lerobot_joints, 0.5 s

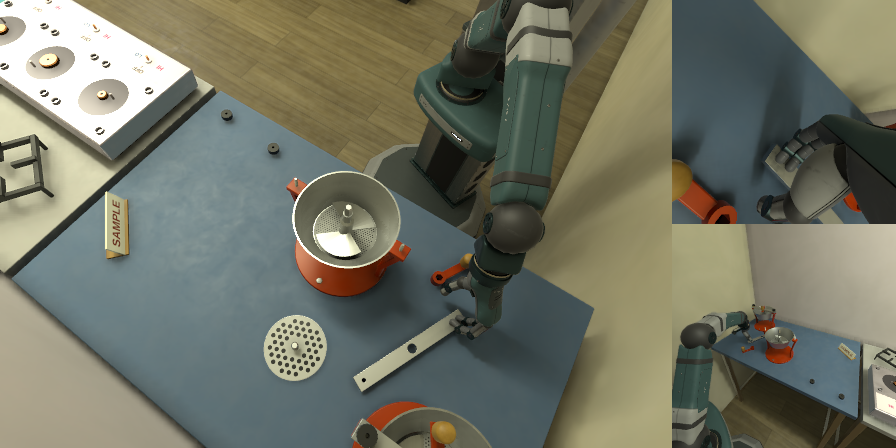R joints -46 33 79 44 -43, 503 438 35, 24 -34 -91, 16 94 -31, 42, tips 15 18 124, 22 75 125, 4 76 125. Torso joints 474. Camera 798 433 741, -26 -34 -90, -83 56 3
{"j1.pos": -45.7, "j2.pos": 32.9, "j3.pos": 79.1, "j4.pos": 43.6, "j5.pos": -42.9, "grip.pos": 44, "thumb_x.pos": 15.5, "thumb_y.pos": 18.3, "thumb_z.pos": 124.3, "index_x.pos": 21.5, "index_y.pos": 75.3, "index_z.pos": 125.3, "middle_x.pos": 4.1, "middle_y.pos": 75.6, "middle_z.pos": 125.2, "t1.pos": 473.6}

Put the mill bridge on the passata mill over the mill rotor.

{"j1.pos": -53.1, "j2.pos": 36.7, "j3.pos": 72.9, "j4.pos": 46.1, "j5.pos": -42.7, "grip.pos": 44, "thumb_x.pos": 15.6, "thumb_y.pos": 18.2, "thumb_z.pos": 124.3, "index_x.pos": 21.4, "index_y.pos": 76.3, "index_z.pos": 125.2, "middle_x.pos": 4.1, "middle_y.pos": 75.6, "middle_z.pos": 125.2, "t1.pos": 473.6}
